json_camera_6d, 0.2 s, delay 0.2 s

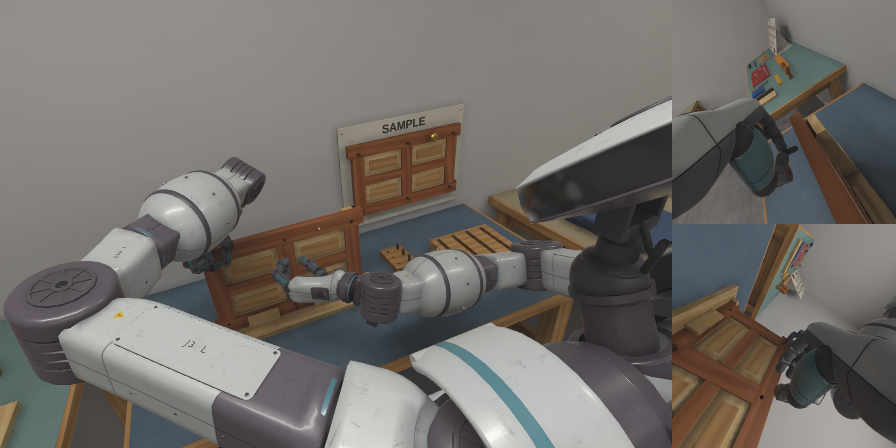R -98 99 935, -37 -44 82, -92 26 -28, 20, tips 21 38 153, 34 78 155, 10 79 155. L -305 116 940, 9 86 50, 92 -26 28, 0, tips 24 -44 133, 28 -68 136, 9 -55 82. Base. Camera 1610, -9 -86 -50
{"right": {"position": [-0.098, 0.099, 0.935], "rotation": [0.088, 0.861, 0.502, -0.923, 0.260, -0.283], "gripper": 0.020, "thumb": [0.021, 0.038, 0.153], "index": [0.034, 0.078, 0.155], "middle": [0.010, 0.079, 0.155]}, "left": {"position": [-0.305, 0.116, 0.940], "rotation": [-0.373, -0.435, 0.820, 0.924, -0.257, 0.284], "gripper": 0.000, "thumb": [0.024, -0.044, 0.133], "index": [0.028, -0.068, 0.136], "middle": [0.009, -0.055, 0.082]}, "base": [0.000, 0.000, 0.000]}

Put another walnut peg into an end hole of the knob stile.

{"right": {"position": [-0.098, 0.100, 0.935], "rotation": [0.088, 0.861, 0.501, -0.923, 0.260, -0.283], "gripper": 0.020, "thumb": [0.021, 0.038, 0.153], "index": [0.034, 0.078, 0.155], "middle": [0.009, 0.079, 0.155]}, "left": {"position": [-0.306, 0.117, 0.945], "rotation": [-0.406, -0.433, 0.805, 0.910, -0.271, 0.313], "gripper": 0.000, "thumb": [0.025, -0.046, 0.132], "index": [0.028, -0.064, 0.134], "middle": [0.009, -0.055, 0.082]}, "base": [0.000, 0.000, 0.000]}
